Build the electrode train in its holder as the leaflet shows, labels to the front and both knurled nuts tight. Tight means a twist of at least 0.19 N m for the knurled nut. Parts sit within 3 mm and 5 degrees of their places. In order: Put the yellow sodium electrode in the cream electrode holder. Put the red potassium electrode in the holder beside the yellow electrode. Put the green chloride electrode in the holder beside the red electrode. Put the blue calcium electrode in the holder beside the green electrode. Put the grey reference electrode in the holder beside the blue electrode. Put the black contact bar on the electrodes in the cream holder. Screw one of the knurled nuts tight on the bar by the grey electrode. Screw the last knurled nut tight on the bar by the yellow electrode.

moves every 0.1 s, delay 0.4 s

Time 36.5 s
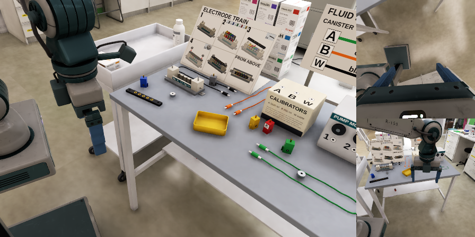C539 R461587346500600500549500413110e396515403

hold
B500500497
B501500490
B502500478
B504500466
R500500499 B505500456
B505500448
B506500441
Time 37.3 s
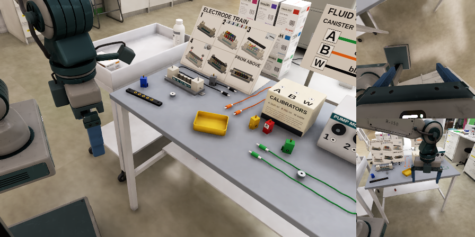C539 R460587343500600500547500412110e396515402

R499500499 B507500434
B508499428
B508499423
B508499420
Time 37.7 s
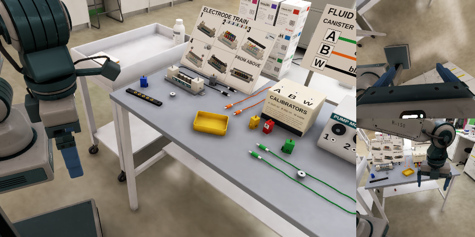C539 R453587329500600500533500406110e400515397

B508499419
B509499418
B509499420
B508499423
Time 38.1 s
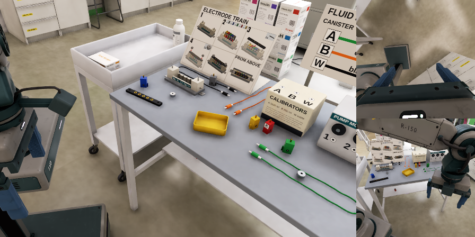C539 R440587311500600500512500401110e403515389

B507499428
B507499433
B506499440
B505499449
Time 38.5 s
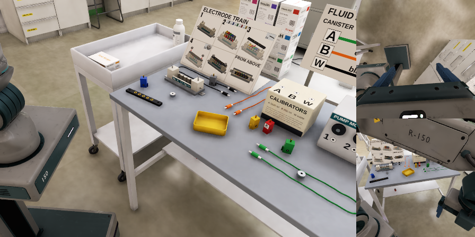C539 R422587295500600500488500401110e404515380

B504500458
B504500467
R501500500 B503500477
B501500488
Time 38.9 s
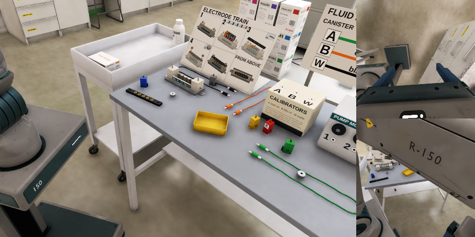C539 R404587285500600500468500405110e404515373

R501500501 B502500500
B507500513
B516500527
R502500499 B525501541
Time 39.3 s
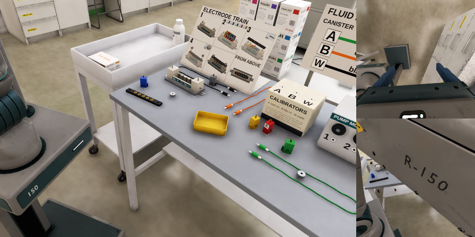C539 R399587283500600500463500407110e403515370

R503500500 B532501554
B538502563
B543503570
B547503576
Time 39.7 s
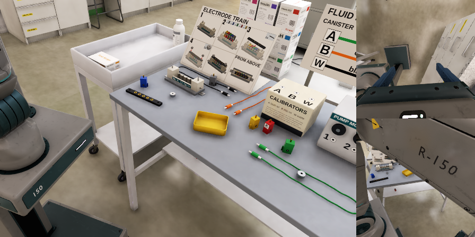C539 R411587283500600500469500405110e410515370

B548504578
B548504577
B546504574
B543503567
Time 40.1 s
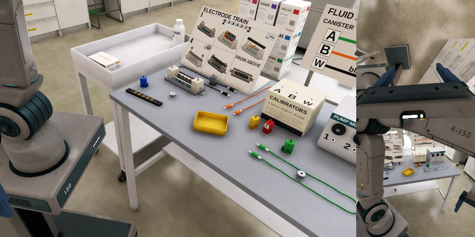C539 R455587290500600500491500400110e431515373

B538503560
B532502550
B525502538
B517501524
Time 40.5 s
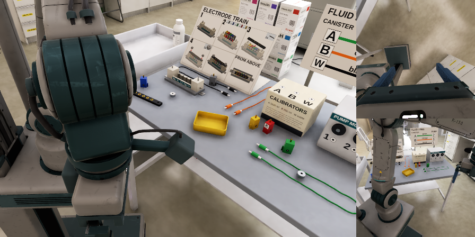C539 R490587303500600500510500401110e453515381

B508501512
R498500498
hold
hold
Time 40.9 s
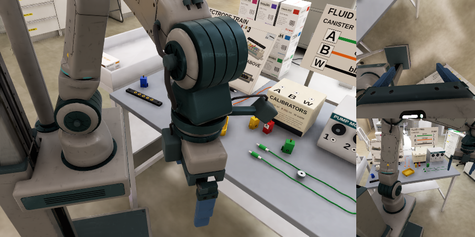C539 R512587316499600500523500403110e465515388

R501500501
hold
hold
hold
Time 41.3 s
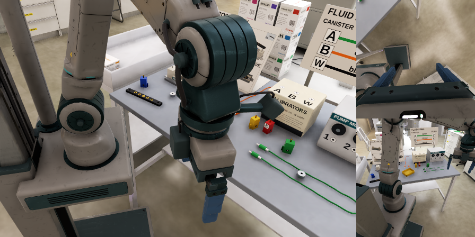C539 R512587315500600500523500403110e465515388

R504502506500497500500 B500500500
R508505514500494500500
R515510527500488500500
R522514538500483500500
R526517545500480500500
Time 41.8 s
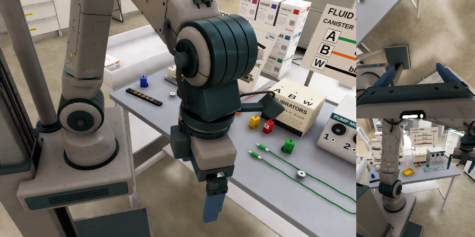C539 R512587315500600500523500403110e465515389

R528519549500478500460
R529520551500477500460
R530519552501477500460
R530519551501477500478
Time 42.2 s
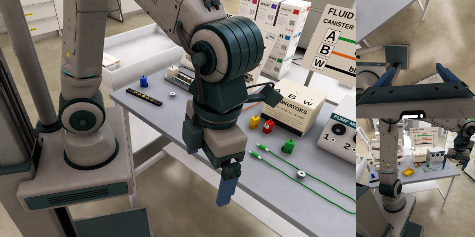C539 R519592328500600500542500409110e459514390

R530520550500477500500
R529520550500477500500
R529519551500477499500e519506519
R529519551501478499500
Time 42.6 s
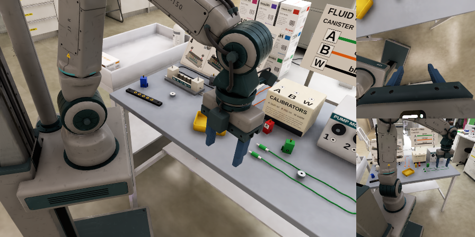C539 R533602353499600500573500432052e461514394

R529519551501477500500
R530519549500477500500
R530520550500477499500
R530520551501478499500
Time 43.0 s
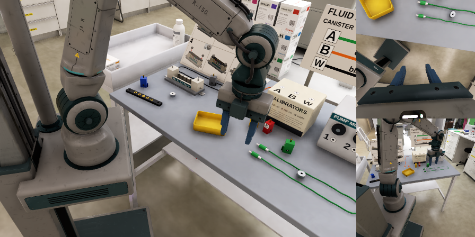C539 R545610376500600500592500461052e469517402

R530519550501478500500
R530519549500477500500
R529520550500477499500e524520522
R529520550501477499500e524523522
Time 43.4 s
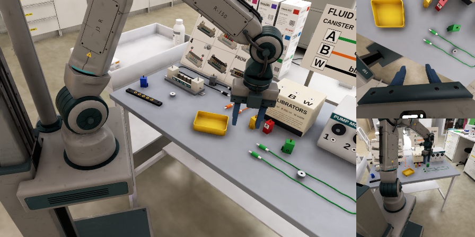C539 R555618395500600500600500490052e479522411

R529520549501478499500
R527523544500480499500
R522524537500483500500
R514522523500489500500
